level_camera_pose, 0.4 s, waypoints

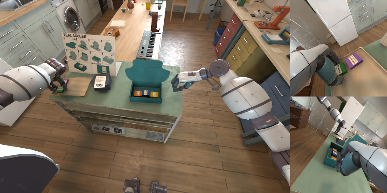R 200 574 459, -25 97 6, -93 -26 24, 0, tips 21 50 152, 30 65 155, 6 63 154. L -641 675 550, 0 100 0, 100 0 -2, 52, tips 21 -22 153, 30 -94 154, 5 -94 154. Base. Head 8 55. Camera 1504, 0 82 57, 100 0 0
R550643365475597506407474524000t500500500i500500500m500500500 L340669388500600500600500498052t500500500i500500500m500500500 B500500500 E500500

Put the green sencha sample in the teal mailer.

Rt501502499i501498499m500500499 L340669387500600500600500498052m500501500 E500499
